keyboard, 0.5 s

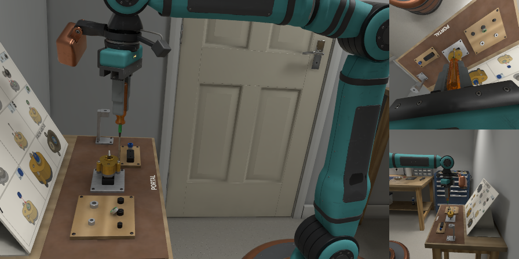R -124 254 732, 0 100 1, -18 1 -98, 19. Camera 433, 4 36 93, 99 -11 0

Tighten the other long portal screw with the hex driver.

> q60 x19
